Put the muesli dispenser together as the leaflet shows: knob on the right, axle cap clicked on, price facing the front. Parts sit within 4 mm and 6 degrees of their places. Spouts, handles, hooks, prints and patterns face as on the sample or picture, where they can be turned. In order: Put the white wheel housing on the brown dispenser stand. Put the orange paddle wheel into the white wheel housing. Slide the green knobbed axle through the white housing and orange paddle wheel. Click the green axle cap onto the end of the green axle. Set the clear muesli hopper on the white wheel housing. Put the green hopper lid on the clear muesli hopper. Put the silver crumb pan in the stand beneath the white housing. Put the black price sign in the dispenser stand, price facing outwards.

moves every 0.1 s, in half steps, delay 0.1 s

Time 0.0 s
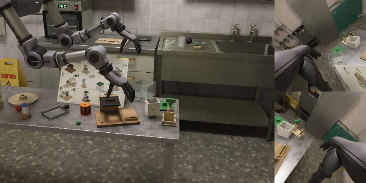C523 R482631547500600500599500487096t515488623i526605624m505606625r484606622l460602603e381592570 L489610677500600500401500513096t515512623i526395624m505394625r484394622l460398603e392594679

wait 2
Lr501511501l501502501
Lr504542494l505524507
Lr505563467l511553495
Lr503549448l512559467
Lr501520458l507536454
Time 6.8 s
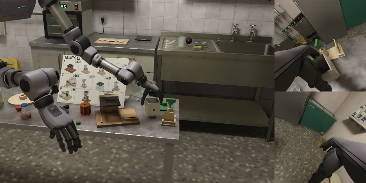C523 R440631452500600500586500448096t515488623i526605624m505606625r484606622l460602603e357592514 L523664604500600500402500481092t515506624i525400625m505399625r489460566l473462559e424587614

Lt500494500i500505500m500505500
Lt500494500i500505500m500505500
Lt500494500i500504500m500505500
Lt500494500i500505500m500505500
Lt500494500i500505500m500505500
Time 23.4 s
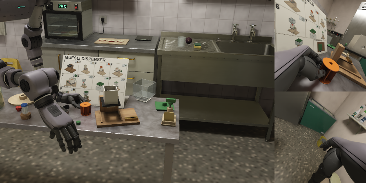C523 R440631452500600500586500448096t515488623i526605624m505606625r484606622l460602603e357592514 L423679615571550450438511422010t515465625i522440625m505441625r489460566l473462559e350589642

Lt500495500i500505500m500505500
Lt500495500i500505500m500505500
Lt500497499i500501499m500501499
Lt502484494i499507497m500506496r500500499l500500499
Lt504471486i499513494m500512493r500500497l500500497
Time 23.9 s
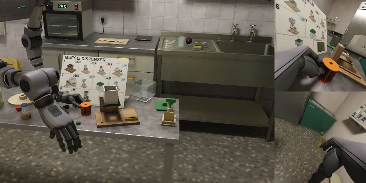C523 R440631452500600500586500448096t515488623i526605624m505606625r484606622l460602603e357592514 L423679615571550450438511422000t515461625i521445625m505446625r489460566l473462559e350589642

Lt505464479i499518491m500517489
Lt505465480i498519491m500517490r500500497l500500498
L500496500t505466481r500500497l500500498
L500480500l500500498
L501464502497498500500m500517490r500500497l500500498
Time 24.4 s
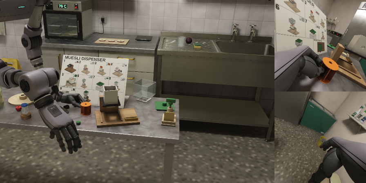C523 R440631452500600500586500448096t515488623i526605624m505606625r484606622l460602603e357592514 L423678615571550450438511422000t515458624i521446625m505447625r489460561l473462555e349589642

L501464507489492499500
L505474512479486497500r500499497l500499498
L507480515472480497500
L511480520470478499500
L512480521470478499500r500499499l500499499
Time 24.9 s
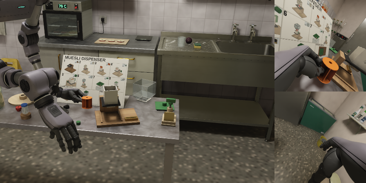C523 R440631452500600500586500448096t515488623i526605624m505606625r484606622l460602603e357592514 L424670618578540452448498415000t515458624i521446625m505447625r488459557l473461553e344585645

L515480521469478497500
L515482519469478497500
L517482517469478497500r500499499l500499499
L517482517469478497500
L517482514470478499500
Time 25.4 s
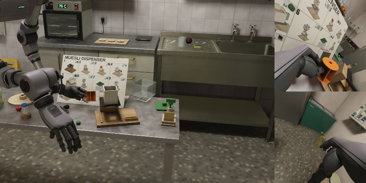C523 R440631452500600500586500448096t515488623i526605624m505606625r484606622l460602603e357592514 L429664623588525459465473410000t515458624i521446625m505447625r488457556l472460551e342584646

L517480512469478500500
L517478512470478499500
L517478512469478497500
L518480509469478497500
L519478508470478499500
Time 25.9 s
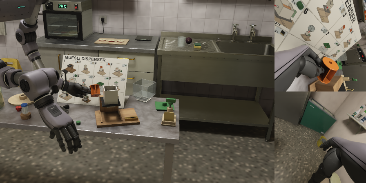C523 R440631452500600500586500448096t515488623i526605624m505606625r484606622l460602603e357592514 L434658627595513472483448417000t515458624i521446625m505447625r488457556l472460551e341583647

L518478506469480500500
L519478505469480500500
L518476503470478499500
L518476500470478499500
L518476500470478499500
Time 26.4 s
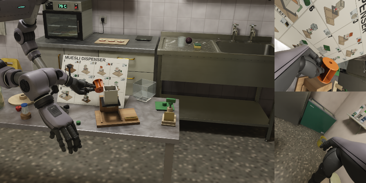C523 R440631452500600500586500448096t515488623i526605624m505606625r484606622l460602603e357592514 L439652629599507487496427431000t515458624i521446625m505447625r488457556l472460551e339582646

L520476499470478499500
L522474498467478498500
L520474496469480500500
L519474498469480500500
L519474495470480499500
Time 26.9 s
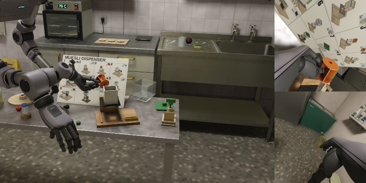C523 R440631452500600500586500448096t515488623i526605624m505606625r484606622l460602603e357592514 L445645630600505508508409459000t515458624i521446625m505447625r488457556l472460551e338583643

L521474493469478500500
L519472492470478501500t506466481i498520490
L519472492470480501500
L520472489469480500500
L520474489469480500500
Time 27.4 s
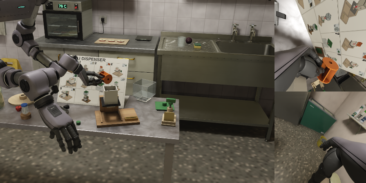C523 R440631452500600500586500448096t515488623i526605624m505606625r484606622l460602603e357592514 L450638629596510525513401489000t515458624i521446625m505447625r488457556l472460551e339584640

L520472486467480501500
L520472486468480503500
L520472486468480503500
L520472486468480503500
L519474485468480503500
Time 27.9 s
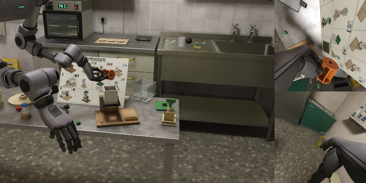C523 R440631452500600500586500448096t515488623i526605624m505606625r484606622l460602603e357592514 L455631625590521538514403522000t515458624i521446625m505447625r488457556l472460551e343587638

L517474483468482503500
L518474480468482503500
L518474480468482503500
L516476479468482505500
L516476479468482505500
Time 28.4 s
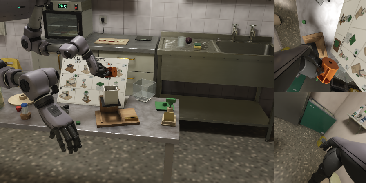C523 R440631452500600500586500448096t515488623i526605624m505606625r484606622l460602603e357592514 L459625621583534544510413549000t515458624i521446625m505447625r488457556l472460551e350590639

L516476479467484504500
L515478477465484505500
L514480476467484507500
L513480471467486507500
L513482471467486507500
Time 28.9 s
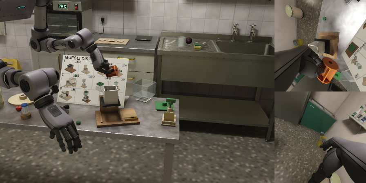C523 R440631452500600500586500448096t515488623i526605624m505606625r484606622l460602603e357592514 L463619614573554542503436577000t515458624i521446625m505447625r488457556l472460551e361592645

L511482470465486508500
L509486470465488508500
L509490467465488508500
L506494466465490511500
L505496465465490511500
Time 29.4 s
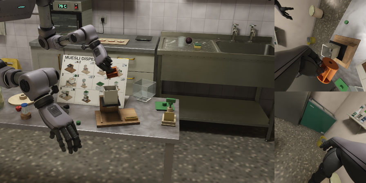C523 R440631452500600500586500448096t515488623i526605624m505606625r484606622l460602603e357592514 L465616605564571531496464593000t515458624i521446625m505447625r488457556l472460551e370590653

L503502466465492511500
L501508463465492511500
L499514467466494510500
L497520471469496510500
L498522481476498509500
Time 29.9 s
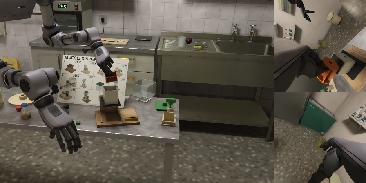C523 R440631452500600500586500448096t515488623i526605624m505606625r484606622l460602603e357592514 L465619595554583510491494599000t515458624i521446625m505447625r488457556l472460551e374587660

L500520490484500506500
L499512496
L499504498498500501500
hold
hold
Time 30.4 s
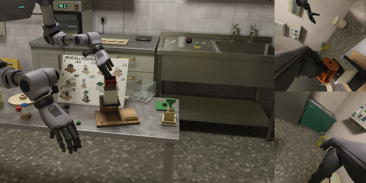C523 R440631452500600500586500448096t515488623i526605624m505606625r484606622l460602603e357592514 L465622592551586502490504599000t515458624i521446625m505447625r488457556l472460551e375585663

L501504502496502501500
L503508500494502502500
L503510500
L502512499498502501500
L500514500
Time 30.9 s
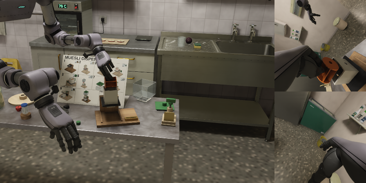C523 R440631452500600500586500448096t515488623i526605624m505606625r484606622l460602603e357592514 L465624592550587499491506599000t515458624i521446625m505447625r488457556l472460551e376584664

L501514502
hold
L499502498
hold
hold
L500512500499500498500t507467482i498521490
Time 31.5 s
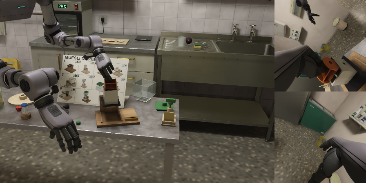C523 R440631452500600500586500448096t515488623i526605624m505606625r484606622l460602603e357592514 L465626592550587498492507599000t515458624i521446625m505447625r488457556l472460551e376585663

L500524500
L498532501
L500534500
L500538500
L500538500
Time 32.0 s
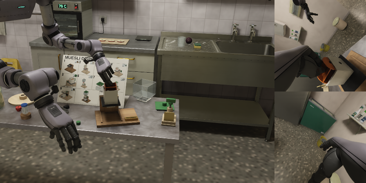C523 R440631452500600500586500448096t515488623i526605624m505606625r484606622l460602603e357592514 L465633592550586498492507599000t516458624i521446625m505447625r488457556l472460551e373586661

L500532500
L500530500
L500524500
L500518500t505466481m500516491
hold
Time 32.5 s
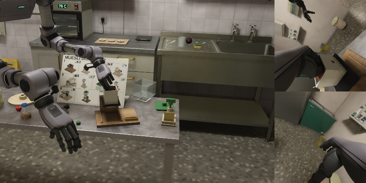C523 R440631452500600500586500448096t515488623i526605624m505606625r484606622l460602603e357592514 L465641592550586498492507599000t516458624i521446625m505447625r488457556l472460551e372589656

L500502500
hold
hold
Lt503482493i499511496m500508496
Lt501500500i500501500m500501500
L500502500t500501500i500499500m500499500
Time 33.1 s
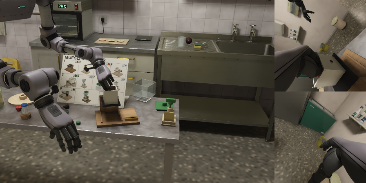C523 R440631452500600500586500448096t515488623i526605624m505606625r484606622l460602603e357592514 L465643592550587498492507599000t515459624i521446625m505447625r488457556l472460551e372589656

hold
Lt500500499i500499499m500498499
Lt500501500i500499500m500497500
Lt500506500i500495500m500493500
Lt500508500i501494500m500491501r500502505l500501504
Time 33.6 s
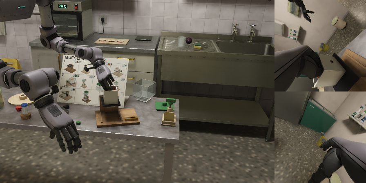C523 R440631452500600500586500448096t515488623i526605624m505606625r484606622l460602603e357592514 L465643592550586498492507599000t515459624i521443625m505447624r488457556l472460551e372589656

Lt500510500i501494500m500490501r500503506l501502505
Lt500512501i500495500m500488502r500502508l501502506
Lt500514501m500487502l500501504
Lt500515502m500486503r500500504l500500503
L497502503t500517503m500485504l500500502
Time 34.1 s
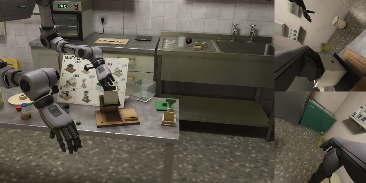C523 R440631452500600500586500448096t515488623i526605624m505606625r484606622l460602603e357592514 L466642592550586498491508599002t515460622i522439624m505445622r489460564l473462558e372589656

L497492503t500513503m500488504
L497480503t500507502m500493503
L498470501t501496500i500503500m500500501r500500499l500500499
L503458500t502480494i499510497m500510496r500500497l500500497
L504446499500498500500t504470487i499515494m500515493
